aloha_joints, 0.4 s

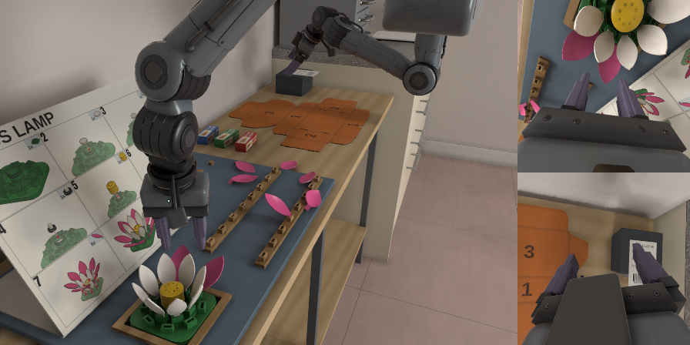R joints -5 3 -1 123 30 -80 -51, 494 -309 133, 60 -11 -79, 27 -90 33, 94. L joints 17 106 -67 91 -35 25 28, 233 660 85, 9 -18 -98, 87 50 -1, 46. Torso joints 435. Base. Camera -158 1121 512, 43 -78 -46, -88 -48 0
[0.289, 1.858, -1.168, 1.597, -0.610, 0.437, 0.483, 0.49, -0.082, 0.055, -0.025, 2.147, 0.522, -1.393, -0.890, 1.00, 0.435, 0.000, 0.000, 0.000]

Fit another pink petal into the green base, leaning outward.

[0.405, 1.982, -1.225, 1.980, -0.643, 0.122, 1.101, 0.49, -0.081, 0.055, -0.026, 2.146, 0.522, -1.394, -0.890, 1.00, 0.435, 0.000, 0.000, 0.000]
